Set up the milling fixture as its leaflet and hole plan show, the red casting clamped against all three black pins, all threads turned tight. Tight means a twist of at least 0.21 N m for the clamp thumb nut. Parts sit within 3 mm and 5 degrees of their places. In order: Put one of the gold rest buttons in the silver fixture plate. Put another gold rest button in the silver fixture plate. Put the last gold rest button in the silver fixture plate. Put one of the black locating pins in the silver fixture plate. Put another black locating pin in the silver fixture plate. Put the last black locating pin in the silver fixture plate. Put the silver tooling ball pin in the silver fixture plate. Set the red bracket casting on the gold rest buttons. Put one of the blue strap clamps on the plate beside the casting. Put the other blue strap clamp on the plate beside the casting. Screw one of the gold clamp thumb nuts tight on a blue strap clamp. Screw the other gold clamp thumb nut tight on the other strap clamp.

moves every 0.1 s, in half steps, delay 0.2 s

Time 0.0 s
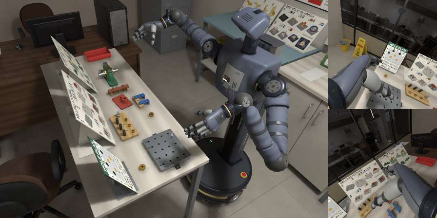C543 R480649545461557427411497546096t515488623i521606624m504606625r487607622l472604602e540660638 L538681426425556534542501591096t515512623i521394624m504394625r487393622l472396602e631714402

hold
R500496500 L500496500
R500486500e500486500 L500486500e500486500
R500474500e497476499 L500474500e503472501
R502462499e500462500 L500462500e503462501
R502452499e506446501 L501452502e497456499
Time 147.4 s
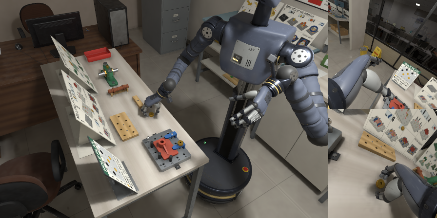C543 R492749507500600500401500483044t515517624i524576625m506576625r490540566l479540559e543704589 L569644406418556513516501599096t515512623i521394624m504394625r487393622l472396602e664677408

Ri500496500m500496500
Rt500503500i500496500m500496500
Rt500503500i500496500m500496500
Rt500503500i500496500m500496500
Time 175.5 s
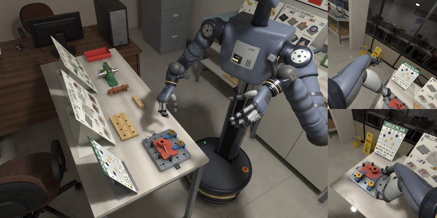C543 R518709472530589467425501433045t515517624i524577626m506577625r490540566l479539560e535707570 L569644407418556513517501599096t515512623i521394624m504394625r487393622l472396602e664677408

R492502524482500483500
R496504512
R499502503496500498500
hold
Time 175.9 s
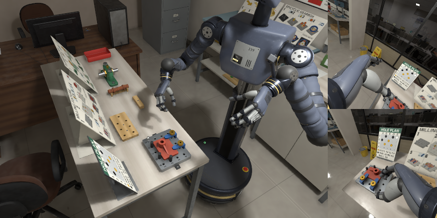C543 R516707478543577453426501433045t515517624i524577626m506577625r490540566l479539560e541706583 L569644406418556513517501599096t515512623i521394624m504394625r487393622l472396602e664677408

hold
hold
hold
hold
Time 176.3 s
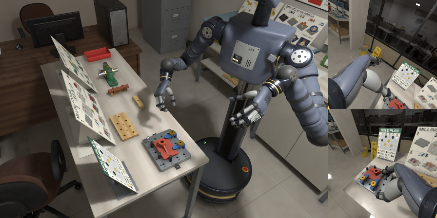C543 R516707478543577452426500433045t515517624i524577626m506577625r490540566l479539560e542706584 L569644406418556513516501599096t515512623i521394624m504394625r487393622l472396602e664677408

hold
R500500500
hold
hold
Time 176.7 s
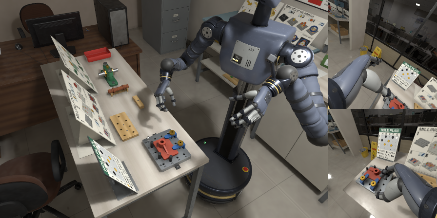C543 R516707478543577452426500433045t515517624i524577626m506577625r490540566l479539560e542706584 L569644406418556513516501599096t515512623i521394624m504394625r487393622l472396602e664677408

hold
hold
hold
hold
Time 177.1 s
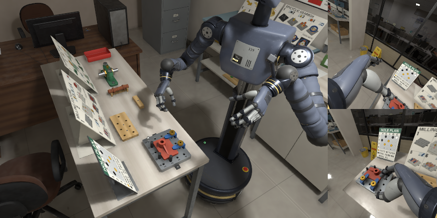C543 R516707478543577452426500433045t515517624i524577626m506577625r490540566l479539560e542706584 L569644406418556513516501599096t515512623i521394624m504394625r487393622l472396602e664677408

done
